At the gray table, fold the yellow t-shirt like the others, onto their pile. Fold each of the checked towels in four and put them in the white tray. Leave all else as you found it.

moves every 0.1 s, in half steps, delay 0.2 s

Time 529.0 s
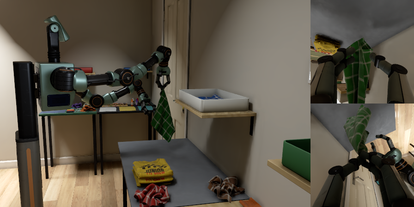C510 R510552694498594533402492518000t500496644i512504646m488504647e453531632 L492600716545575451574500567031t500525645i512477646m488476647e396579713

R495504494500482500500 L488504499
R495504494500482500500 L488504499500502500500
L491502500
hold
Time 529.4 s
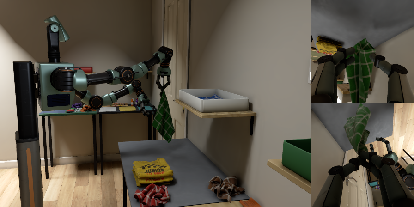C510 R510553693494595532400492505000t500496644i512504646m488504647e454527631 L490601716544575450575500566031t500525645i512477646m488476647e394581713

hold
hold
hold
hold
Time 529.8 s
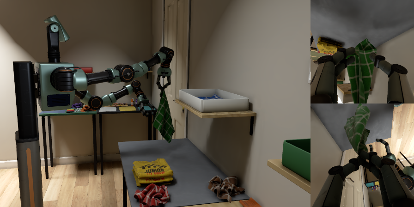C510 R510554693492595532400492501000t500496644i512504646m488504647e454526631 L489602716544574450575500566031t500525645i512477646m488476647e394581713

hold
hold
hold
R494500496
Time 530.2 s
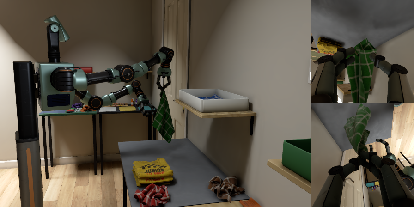C510 R510554693492595532400492501000t500496644i512504646m488504647e454526631 L489602716544574450575500566031t500525645i512477646m488476647e394581713

L499498498
hold
R494498496
hold
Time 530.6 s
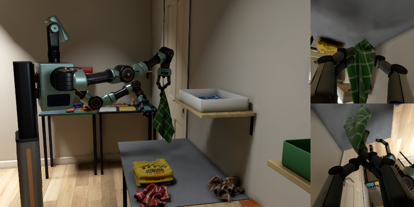C510 R510554693493595532400492501000t500496644i512504646m488504647e454526631 L489602716544574450575500566031t500525645i512477646m488476647e394581713

hold
hold
hold
hold
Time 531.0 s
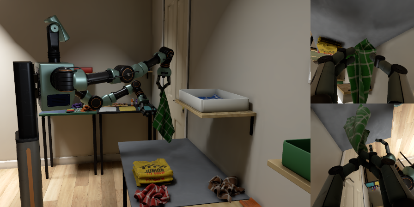C510 R510554693493595532400492501000t500496644i512504646m488504647e454526631 L489602716544574450575500566031t500525645i512477646m488476647e394581713

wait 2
L500500487498494501500t500504500i500495500m500496500
L506504475498488501500
L509508467499486498500m500496500
L509508467499486498500
L508508470500488500500t500501500
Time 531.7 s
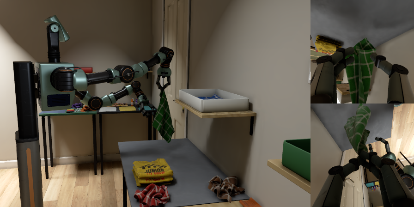C510 R510554693492595532400492501000t500496644i512504646m488504647e454526631 L490602714546574451573501569037t500527645i512474647m488474647e393583711

L508512470500492500500
L509514472500496500500
L510516473500498500500
L514514478
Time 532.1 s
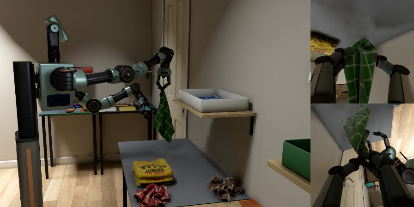C510 R510554693492595532400492501000t500496644i512504646m488504647e454526631 L492605707550574455567500574040t500529645i512472647m488472647e393586704

L515516480
L517516485
L517518485
hold
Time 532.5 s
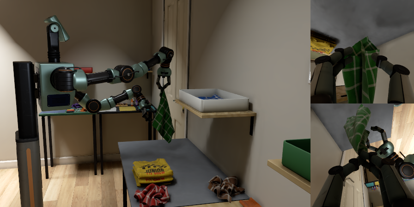C510 R510554693493595532400492501000t500496644i512504646m488504647e454526631 L495608703550574455566500575040t500529645i512472647m488472647e394586701

L503502496
hold
hold
hold
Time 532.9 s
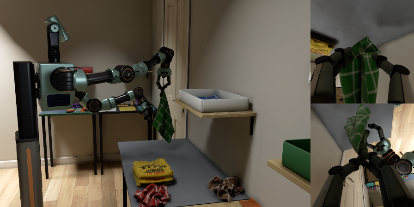C510 R510554693492595532400492501000t500496644i512504646m488504647e454526631 L498611701550574455566500575040t500529645i512472647m488472647e395584700

hold
L498498496t500495500i500505500m500505500
L500500496
Lt500495500i500505500m500505500
Lt500495500i500505500m500505500
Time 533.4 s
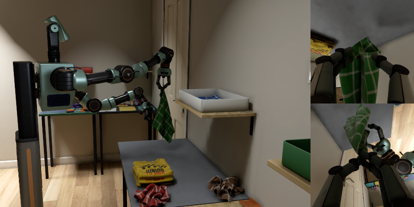C510 R510554693492595532400492501000t500496644i512504646m488504647e454526631 L498611701550574455566500575035t500527645i512474647m488474647e395584700

Lt500495500i500505500m500505500
Lt500495500i500505500m500505500
Lt500495500i500505500m500505500
Lt500495500i500505500m500505500
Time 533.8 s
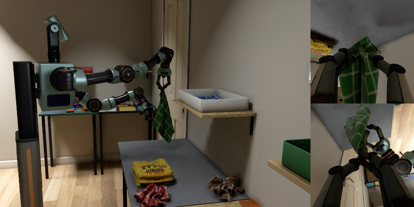C510 R510554693492595532400492501000t500496644i512504646m488504647e454526631 L498611701550574455566500575023t500520645i512480647m488480647e395584700

Lt500495500i500505500m500505500
Lt500495500i500505500m500505500
Lt500495500i500505500m500505500
Lt500495500i500505500m500505500
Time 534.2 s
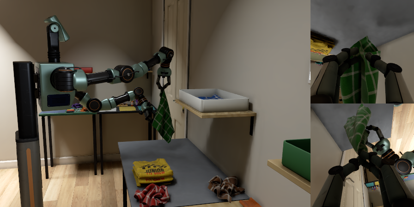C510 R510554693492595532400492501000t500496644i512504646m488504647e454526631 L498611701550574455566500575012t500514645i512486647m488486647e395584700

Lt500495500i500505500m500505500
Lt500495500i500505500m500505500
Lt500495500i500505500m500505500
Lt500495500i500505500m500506500
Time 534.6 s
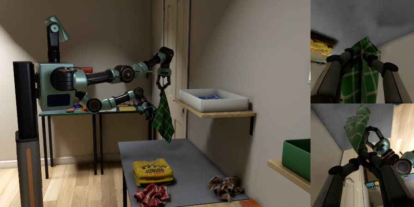C510 R510554693492595532400492501000t500496644i512504646m488504647e454526631 L498611701550574455566500575000t500508645i512491647m488491647e395584700

Lt500494500i500506500m500506500
Lt500497499i500503499m500503499
Lt500487494i500511495m500511495
Lt500477487i500519490m500519490
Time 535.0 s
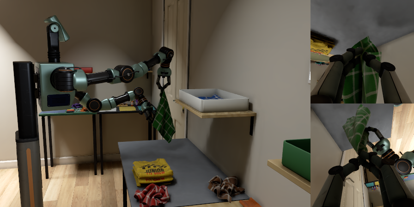C510 R510554693492595532400492501000t500496644i512504646m488504647e454526631 L498611701550574455566500575000t500506647i512493648m488494648e395584700

Lt500472482i500524487m500523487
Lt500473483i500523488m500522488
R494498496499498498500
R498506496498496496500 L496498511504500503500
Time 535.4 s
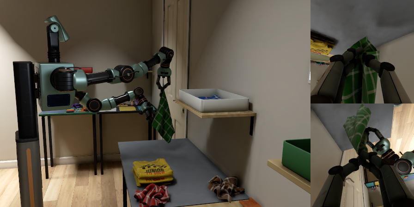C510 R510554693492595532400492501000t500496644i512504646m488504647e454526631 L498611701550574455566500575000t500504646i512495647m488497647e395584700

R504516494497494495500 L493496532510500506500
R507524492497494493500 L491494546515500508500
R507528492496492491500 L490492549517502508500
R507526492496492491500 L489490547515502508500
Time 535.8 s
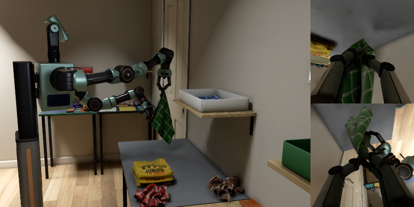C510 R511556693494595530400494498000t500496644i512504646m488504647e453527631 L498611705548577459566499575000t500504646i512496647m488497647e396583701

R506526490496492491500 L490488549515502508500
R506526490496492491500 L489486547515502508500
R506524493496492491500 L488484545515500508500
R506522493496492491500 L488478545515500508500
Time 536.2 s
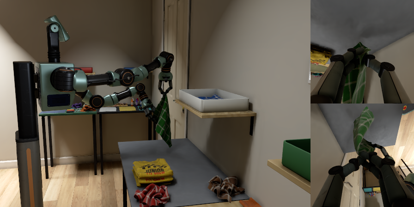C510 R514562692498596527400500493000t500496644i512504646m488504647e454531631 L496610715543584467567495574000t500504646i512496647m488497647e398579706

R506520493496494491500 L491474542514502507500
R506522493497494493500 L490470540512502507500
R506522493497494493500 L492466539512500507500
R506522490497492493500 L495462536515500508500
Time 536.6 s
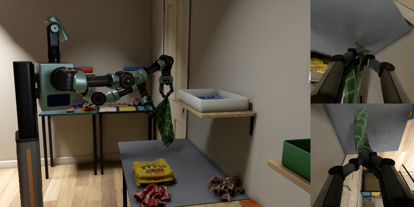C510 R516567691503597524401506487000t500496644i512504646m488504647e453535632 L494606725538589475568491572000t500504646i512496647m488497647e400574710

R508526489496492491500 L497460530515502508500
R511526490495492489500 L500456524516502510500
R509528491495492489500 L503452521518502509500
R509528491496492491500 L506448517518502509500
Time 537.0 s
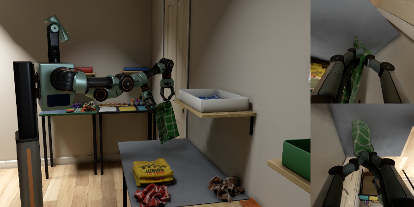C510 R519573690507597522402511482000t500496644i512504646m488504647e453539632 L494598733532593484570488571000t500504646i512496647m488497647e403567713

R510528489496492491500 L507450514518500509500
R508526489496492491500 L509448514518500509500
R508524489496492491500 L509450509515502508500
R506518490495494494500 L507460506512500506500
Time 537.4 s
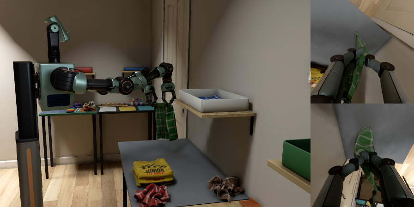C510 R521579688512597519404516475000t500496644i512504646m488504647e452543632 L496589737526597496571484568000t500504646i512496647m488497647e408556713

R503508492496498495500 L500480504
hold
hold
hold
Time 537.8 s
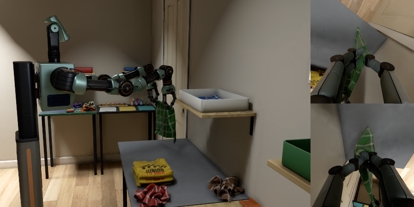C510 R523582688515597518406519471000t500496644i512503646m488504647e452545632 L498583737522597502572482567000t500504646i512496647m488497647e411545712

hold
hold
hold
hold
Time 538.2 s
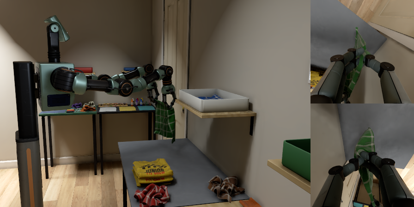C510 R523582688515597518406519471000t500496644i512503646m488504647e451545632 L498582737522597502572482567000t500504646i512496647m488497647e411545712

hold
hold
hold
hold
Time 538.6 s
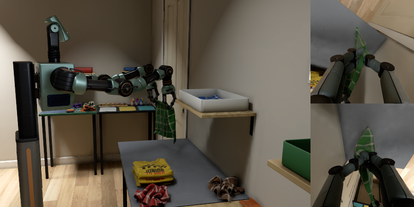C510 R523582688515597518406519471000t500496644i512503646m488504647e451545632 L498582737522597502572482567000t500504646i512496647m488497647e411545712

hold
hold
hold
hold
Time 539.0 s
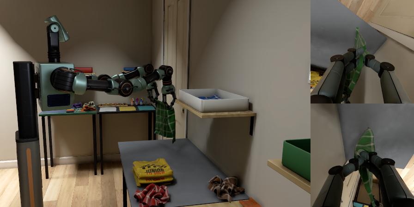C510 R523582688515597518406519471000t500496644i512504646m488504647e451545632 L498582737522597502572482567000t500504646i512496647m488497647e411545712

hold
hold
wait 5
R504504489499500498500 L501502497501500497500
R507508488498498496500 L506506490
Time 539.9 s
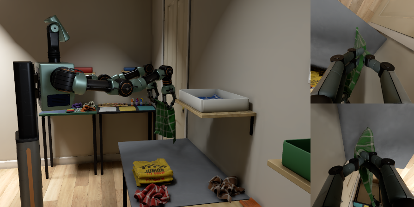C510 R523582688515597518406519471000t500496644i512504646m488504647e451545632 L498582737522597502572482567000t500504646i512496647m488497647e411545712

R509510487498496496500 L509508487501500497500
R509508487500496496500 L511508486500500496500
R507508488500496496500 L511508486502500495500
R506508490500496496500 L508508485
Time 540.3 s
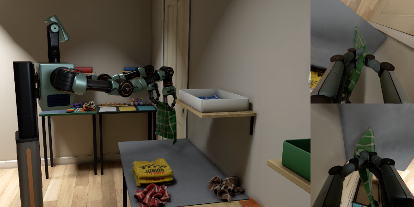C510 R525584687516597518407521469000t500496644i512504646m488504647e452546631 L500584735524597503572481567000t500504646i512496647m488497647e411544711

R503504492 L504506489
hold
L495498498499500498500
R495498498
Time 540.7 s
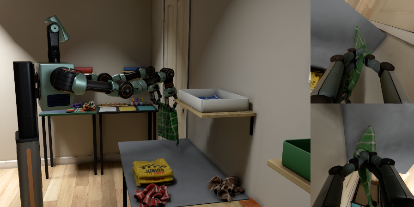C510 R527586686518597518408523467000t500496644i512504646m488504647e452548630 L503586733525597503572479566000t500504646i512496647m488497647e412543710

hold
hold
hold
hold
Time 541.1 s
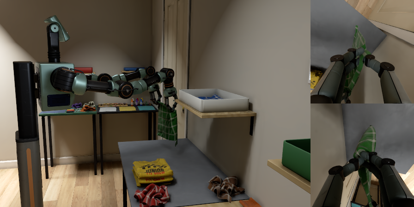C510 R527586686518597518408523467000t500496644i512504646m488504647e452548630 L503586733526597503572479566000t500504646i512496647m488497647e412543710

hold
hold
hold
hold
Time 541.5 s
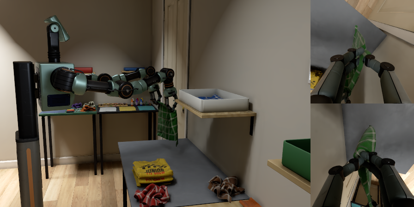C510 R527586686518597518408523467000t500496644i512504646m488504647e452548630 L503586733526597503572479566000t500504646i512496647m488497647e412543710

hold
hold
hold
hold
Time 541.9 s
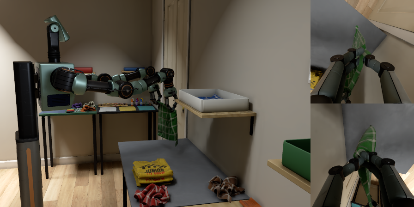C510 R527586686518597518408523467000t500496644i512504646m488504647e452548630 L503586733526597503572479566000t500504646i512496647m488497647e412543710

hold
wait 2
R495516509501500497500 L497518504501500497500
R494536520503502496500 L499538507504500494500
R491550524503504496500 L495550509
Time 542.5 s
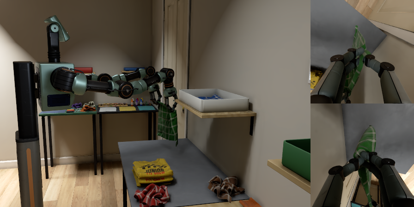C510 R527586686518597518408524467000t500496644i512504646m488504647e452548630 L503586733526597503572479566000t500504646i512496647m488497647e412543710

R491548518 L494546507
R478544506499502503500 L482542500499500503500
R466534498494500507500 L467536491497500508500
R456530492492500511500 L458530487497500512500
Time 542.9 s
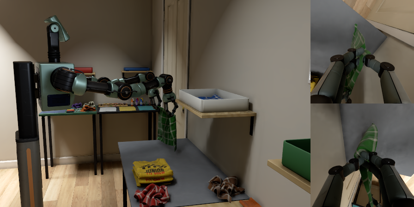C510 R526596691520596519408525469000t500496644i512504646m488504647e450550632 L503596735528596504571476566000t500504646i512496647m488497647e411550710

R454524486492500511500 L456526486495500513500
R455528484494500512500 L456528486495500513500
R455530484494500512500 L456530486494500512500
R459532484495500509500 L459532484495500509500
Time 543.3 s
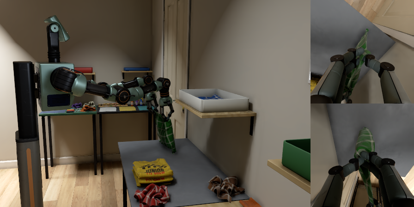C510 R518603689513598514407517469000t500496644i512504646m488504647e448556633 L495603733520598502573484567000t500504646i512496647m488497647e408558709

R463534482497498508500 L462534480494500507500
R464536480498498510500 L464536480494500507500
R465534477498500510500 L466534479494502505500
R465536477497500508500 L464536480494502505500
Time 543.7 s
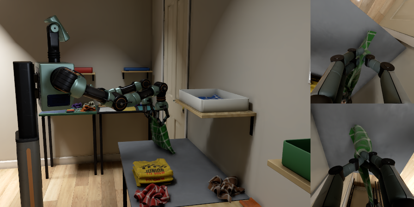C510 R510610686506599512406510467000t500496644i512504646m488504647e443565632 L487610730514599498573491567000t500504646i512497647m488497647e405567707

R466536479499500507500 L465536481494500505500
R465536481502500508500 L465536481493500503500
R464536480503500507500 L465536481494500501500
R464536480503500505500 L463536482494500501500
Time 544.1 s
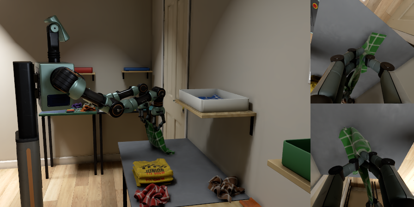C510 R503618682500599511405504468000t500496644i512504646m488504647e439574630 L480618726510599493574497567000t500504646i512497647m488497647e401575704

R466534479503500505500 L465534481492500502500
R465536481503498507500 L465536481492500502500
R466538480503498507500 L465538483494502501500
R465538481505500506500 L465538481493502499500
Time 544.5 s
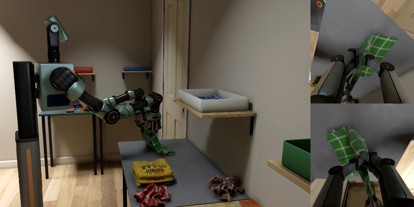C510 R495626678496599513405500468000t500496644i512504646m488504647e433583627 L473626722509599488574501567000t500504646i512497647m488497647e395584702

R465534481505500506500 L465536481493500499500
R464536480505500506500 L463536482491500500500
R464536480507500506500 L463536482490500498500
R464538480509500505500 L463536482491500495500
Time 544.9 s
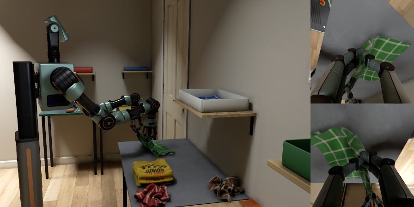C510 R488634675491598517406497467000t500496644i512504646m488503647e428590623 L466634719509598483574504567000t500504646i512497647m488497647e389591699

R464536480509500505500 L463536482491500495500
R466534479509500505500 L463534482491500495500
R466534479509500505500 L465534481491500495500
R464536480511500504500 L463536482490500494500
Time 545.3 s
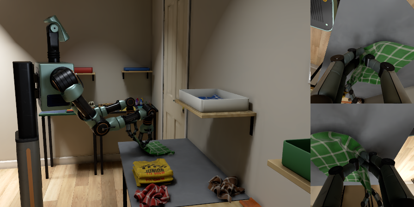C510 R481642671488597523406496467000t500496644i512504646m488503647e421597618 L459642715512596477575507566000t500504646i512497647m488498647e380598697

R465534481511500504500 L463536482490500494500
R464536480510500506500 L462536480489500496500
R466532480509500505500 L467532482491500495500
R479520488506500504500 L480520490494500496500
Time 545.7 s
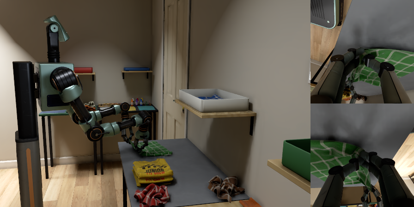C510 R474650667485594530406495467000t500496644i512504646m488503647e414603612 L451650711516594470575508566000t500504646i512496647m488498647e371603695

hold
R499498498
hold
L497498499
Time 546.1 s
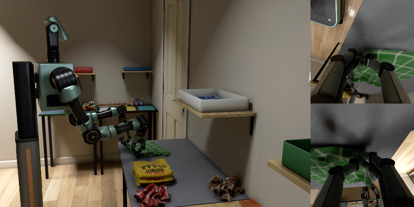C510 R470653665483593533406494466000t500496644i512504646m488503647e411605608 L448654710518593467575509566000t500504646i512496647m488498647e366606695

hold
R500496500
R501498502
R501498502
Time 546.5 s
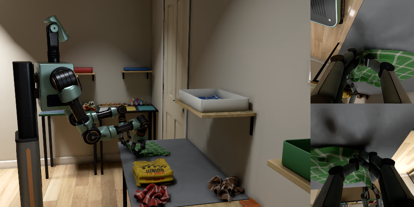C510 R470653665483593533406494466000t500496644i512504646m488503646e411605607 L448654710518593467575509566000t500504646i512496647m488498647e366606695

hold
hold
hold
hold
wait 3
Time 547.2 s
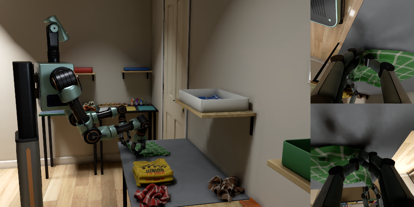C510 R471653665483593533406494466000t500496644i512504646m488503646e411605608 L448654710517593467575510566000t500504646i512496647m488498647e366606695

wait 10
R497498499t500520488i500483491m500483490 L497496499t500476485i500519490m500518490
R496496497t500506495i500496496m500496496 L495496498t500491493i500505496m500504496
R496494495t500483501i500517500m500518500 L493496499t500516499i500483500m500482500
R495492494t500474502i500527501m500528501 L491494500t500529500i500475500m500471500
R496492491t500471502i500528501m500527500 L492492502t500531501i500475500m500471501
R498492490i500517500m500517500 L493490503t500518500i500482500
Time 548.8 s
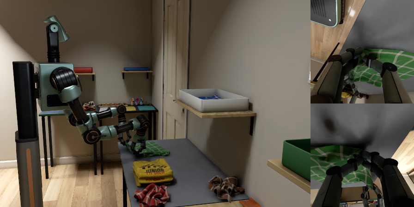C510 R470653665483593533406494466005t500489644i512511646m488511646e411605607 L447653710517593467575509566003t500510644i512489646m488490646e365606695

R499488489t500492500i500507500 L492486506m500492500
R504480489 L493480508t500501500i500496500m500498500
R506472488m500501500 L494472512
R511462490 L498462514
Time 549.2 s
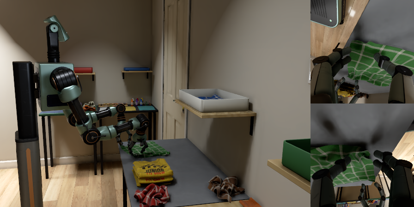C510 R470651663483593533406494466050t500466645i512533647m488533646e410606606 L446651711517593467575510566050t500534645i512468647m488467647e364606695

R514456493 L503456516
R521454499499500498500 L510454517501502502500
R534466506493500494500 L527466520508504503500
R547478515487500491500 L542478524516506506500
